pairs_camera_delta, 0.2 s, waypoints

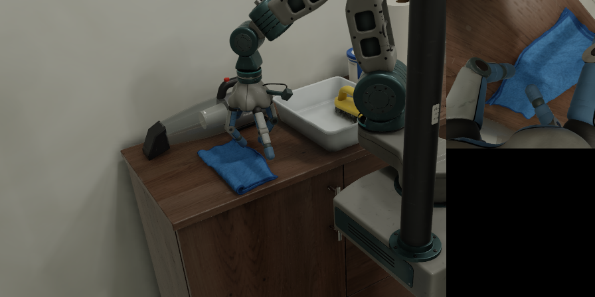R 74 -25 1341, 7 88 47, -95 19 -23, 29, tips 0 -24 158, 124 0 138, 0 24 158, -124 0 138. Camera 694, -13 -87 -48

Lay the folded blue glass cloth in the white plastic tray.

position x=+0 y=-22 z=-32 rotation rx=+2.0 ry=+14.6 rz=+6.0 grip=+1 thumb thumb_x=+0 thumb_y=-1 thumb_z=+0 index index_x=+0 index_y=+0 index_z=-1 middle middle_x=+0 middle_y=+0 middle_z=+0 ring ring_x=+0 ring_y=+0 ring_z=+0
